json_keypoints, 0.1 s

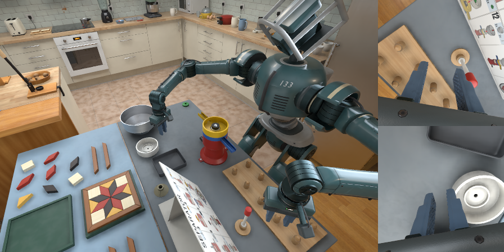R 534 -275 120, 0 0 -100, 89 45 0, 18. L 420 360 203, 1 -1 -100, 71 -71 1, 38. Base. Camera 751 469 779, -35 -69 -64, -88 47 -4
{"right": {"points": [534.6, -274.6, 240.0, 517.7, -283.2, 120.0, 551.2, -266.1, 120.0]}, "left": {"points": [418.4, 360.6, 322.6, 440.3, 339.3, 203.0, 399.5, 380.1, 202.2]}, "base": [0.0, 0.0, 0.000]}

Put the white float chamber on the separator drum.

{"right": {"points": [557.9, -302.7, 216.7, 540.8, -309.0, 96.6, 576.4, -296.8, 96.8]}, "left": {"points": [418.3, 361.0, 322.4, 440.2, 339.7, 202.8, 399.4, 380.5, 202.0]}, "base": [-0.1, 0.0, 0.000]}
